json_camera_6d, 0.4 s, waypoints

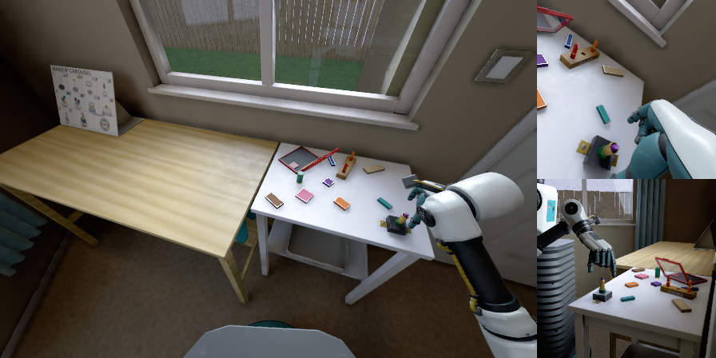R 415 89 549, 1 68 74, 43 -67 61, 60, tips 15 -5 124, 15 97 126, 6 43 74, -10 40 66, -22 39 60. Base. Camera 565, -1 -69 -73
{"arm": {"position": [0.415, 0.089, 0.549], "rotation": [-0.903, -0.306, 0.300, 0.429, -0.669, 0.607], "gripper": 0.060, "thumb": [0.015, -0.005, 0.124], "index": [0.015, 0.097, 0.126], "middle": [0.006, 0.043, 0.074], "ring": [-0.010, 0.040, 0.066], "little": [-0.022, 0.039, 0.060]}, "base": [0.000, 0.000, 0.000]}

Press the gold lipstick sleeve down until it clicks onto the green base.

{"arm": {"position": [0.416, 0.096, 0.557], "rotation": [-0.903, -0.303, 0.304, 0.429, -0.659, 0.618], "gripper": 0.031, "thumb": [0.016, 0.017, 0.107], "index": [0.016, 0.079, 0.109], "middle": [0.006, 0.043, 0.074], "ring": [-0.010, 0.040, 0.066], "little": [-0.021, 0.039, 0.060]}, "base": [0.000, 0.000, 0.000]}
